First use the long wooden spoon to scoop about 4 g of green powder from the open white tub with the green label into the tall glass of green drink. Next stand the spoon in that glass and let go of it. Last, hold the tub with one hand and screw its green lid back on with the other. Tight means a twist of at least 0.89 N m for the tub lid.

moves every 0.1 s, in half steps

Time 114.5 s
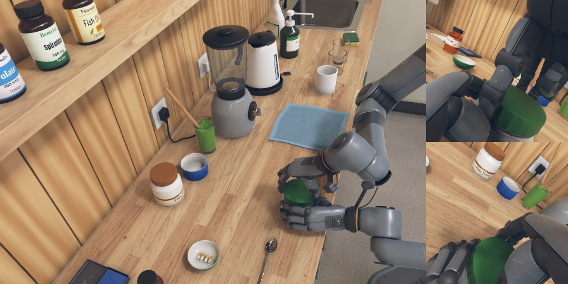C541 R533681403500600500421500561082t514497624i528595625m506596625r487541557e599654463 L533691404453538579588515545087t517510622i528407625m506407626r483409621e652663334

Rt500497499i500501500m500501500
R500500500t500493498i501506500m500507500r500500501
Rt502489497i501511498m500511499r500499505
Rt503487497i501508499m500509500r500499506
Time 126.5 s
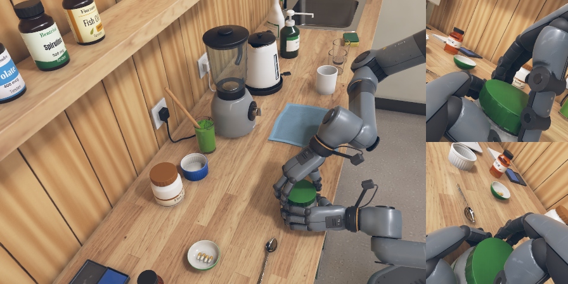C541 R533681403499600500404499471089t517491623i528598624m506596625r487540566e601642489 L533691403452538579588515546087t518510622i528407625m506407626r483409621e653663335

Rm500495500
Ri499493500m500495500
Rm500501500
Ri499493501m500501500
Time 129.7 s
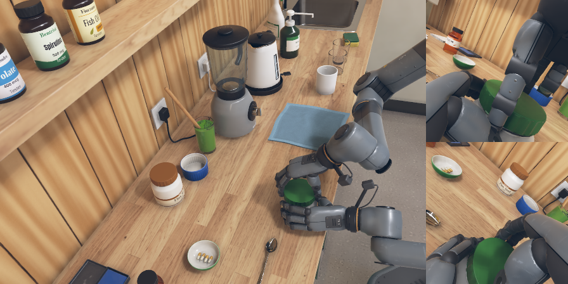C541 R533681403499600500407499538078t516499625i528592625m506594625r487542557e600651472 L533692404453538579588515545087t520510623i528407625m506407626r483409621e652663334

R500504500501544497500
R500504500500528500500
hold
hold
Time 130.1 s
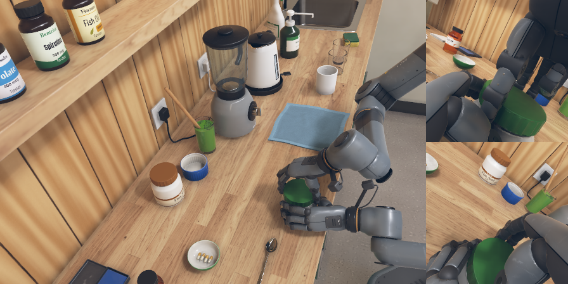C541 R533681403498600500416499555078t516499625i528592625m506594625r487542557e599653466 L533692403453539579588515545087t519511622i528407625m506407626r483409621e652663334

Rt505529501i498483500m500482498
Rt501510501i499494500m500494500
Rt500499500i500501500m500501500 Lt503457503
Rt500499500i500501500m500501500
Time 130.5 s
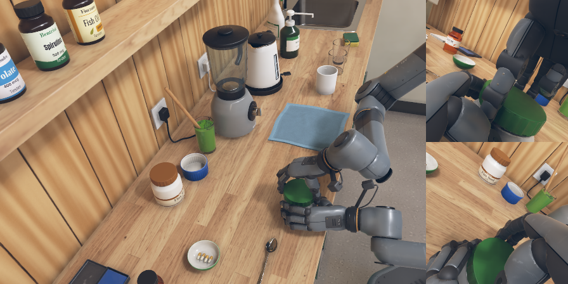C541 R533681403499600500417499555080t515497624i528593624m506595625r487542557e599653466 L533692404453538579588515545087t520511622i528407625m506407626r483409621e652663334

Rt500499500i500502500m500502500
Rt500498500i500502500m500502500
Rt501493498i501507500m500507500r500499501
Rt501490497i501508500m500509500r500499505
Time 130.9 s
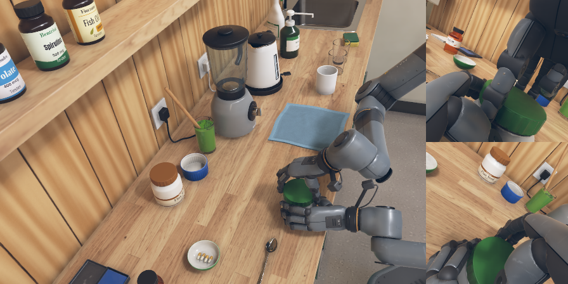C541 R533681403499600500417499556084t515497625i528598624m506599625r487542557e599653466 L533692403452538579588515546087t521510623i528407625m506407626r483409621e653663335

Rt502487496i500505500r500499505
Rt502486496i500504499r500499506
Rt502485496r500499505
Rt501485495
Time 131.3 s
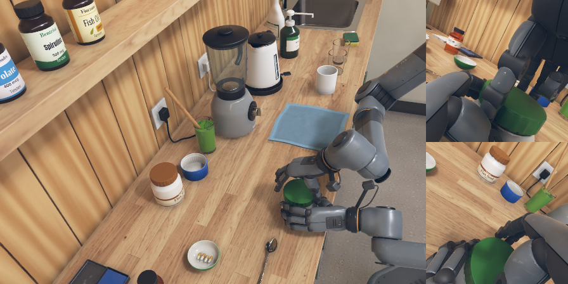C541 R532682404499600500417499556096t517493623i529605624m506606625r487540564e599653466 L533692403452538579588515546087t521510623i528407625m506407626r483410621e653663334

Rt501485494r500500502
Rt501484494r500500501
R504500494499500498500t501486495r500500501
R504500494t501487496
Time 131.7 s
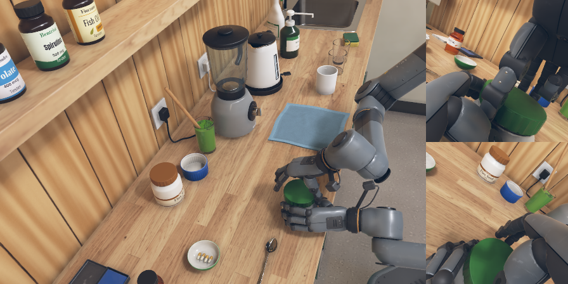C541 R532682404499600500417499556096t518491622i529605623m506606625r487540566e599653466 L533692403452538579588515546087t521511623i528407625m506407626r483410621e653663334

Rt501488496 Lt500457503i498524499
Rt501488496
Rt501489496
Rt501489497
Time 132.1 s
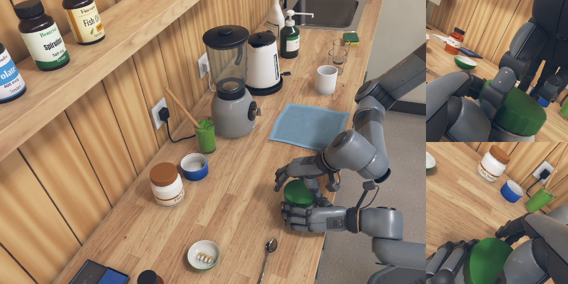C541 R532682404500600500417499556096t518492623i529605623m506606625r487540567e599653466 L533692403452538579588515546087t520511623i528407625m506407626r483409621e653663334

hold
Rt501489497
hold
Rt500488495
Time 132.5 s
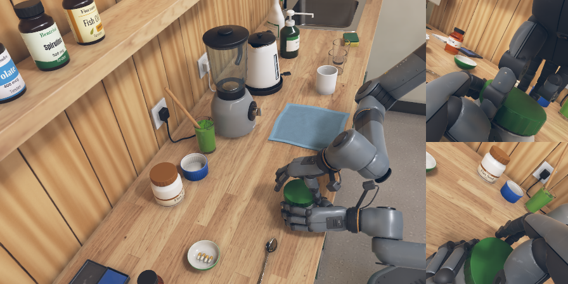C541 R533681404499600500417499556096t518493624i529605623m506606625r487540567e599653466 L533692403452538579588515546087t520510623i528407625m506407626r483409621e653663334

Rt500486495
Rt500485494
Rt500484494
Rt500483493
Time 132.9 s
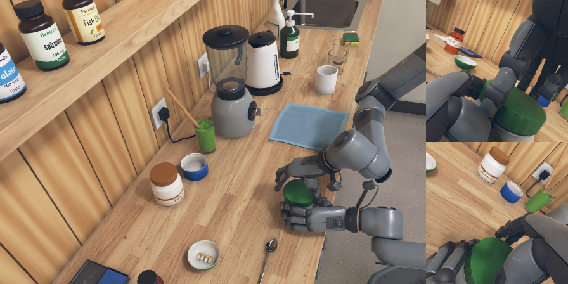C541 R533681404499600500417499556096t518494624i529605623m506606625r487540567e599653466 L533691403452538579588515546087t520510623i528407625m506407626r483409621e653663334

Rt500482493
hold
Rt499481492
Rt499481492
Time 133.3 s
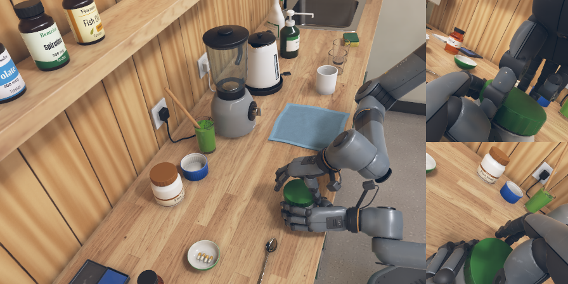C541 R533681404499600500417499556096t518492624i529605623m506606625r487540567e599653466 L533691403452538579588515546087t520510623i528407625m506407626r483409621e653663334

Rt499480492
Rt499480491
Rt499479491
hold
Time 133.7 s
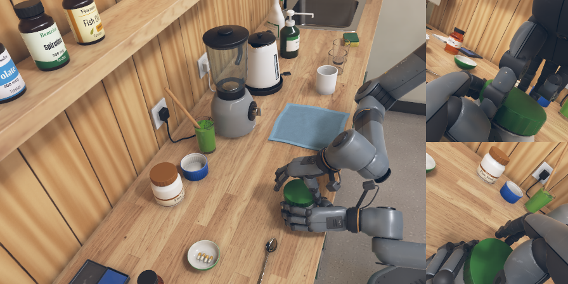C541 R532681404499600500417499556096t518491623i529605623m506606625r487540567e599653466 L533692403452538579588515546087t520510623i528407625m506407626r483409621e653663334

Rt499479491 Lt499457503
hold
hold
Rt499479491
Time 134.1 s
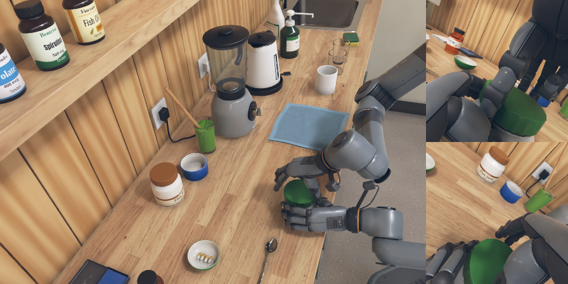C541 R532682404499600501417499556096t518490623i529605623m506606625r487540567e599653466 L533692403452538579588515546087t520510623i528407625m506407626r483409621e653663334

R504500494499500498500
hold
R506500493
hold
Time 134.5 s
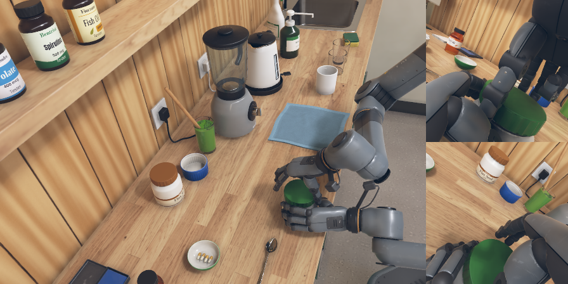C541 R532682404499600501417499556096t518489622i529605623m506606625r487540567e599653466 L533692403452538579588515546087t520511622i528407625m506407626r483409621e653663334

Rt499481491
hold
hold
Rt498480491
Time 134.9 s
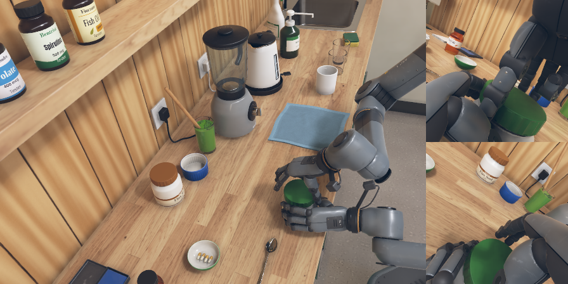C541 R532681404498600501417498556096t518491623i529605623m506606625r487540567e599653466 L534691403452538579588515546087t520510623i528407625m506407626r483409621e653663334

hold
Rt498479490
R504504494499494496500t498479490
R504504494499468496500t498479490
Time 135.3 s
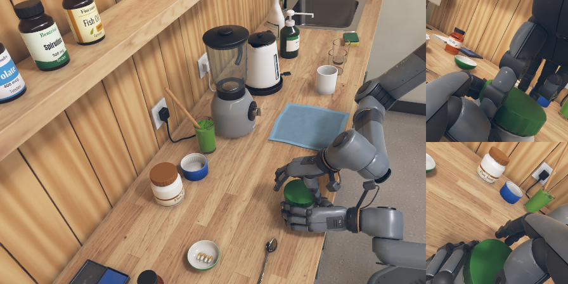C541 R532681404499600501417498555096t518490623i529605623m506606625r487540567e599653466 L534691403452538579588515546087t520510623i528407625m506407626r483409621e653663334

R505504496499442496500e506482560
R508504499500428496500t496478490
R509504501500428496500t493492497i499493501m500497500
R510506503501452497500t491498499i499491501m500495500
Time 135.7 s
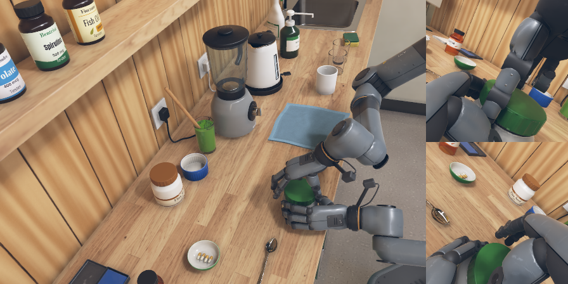C541 R532681403499600500402499519096t527493624i529605623m506606625r487540567e600648478 L534692404451538578587516547087t520511622i528407625m506407626r483409621e655664337

Rt490498499i499492501m500495500
Ri499494500m500495500
Ri499494500m500495500
Rt493495499m500495500
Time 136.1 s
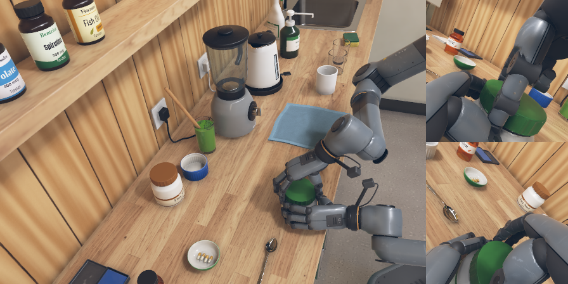C541 R533681403499600500400499505082t524498625i528593625m506599625r487540567e601648481 L533692404451538578587516547087t520511623i528407625m506407626r483409621e654664337

Ri499495500m500495500
Ri499494500m500495500
Ri500499500m500495500
Rt494503500i500496500m500497500
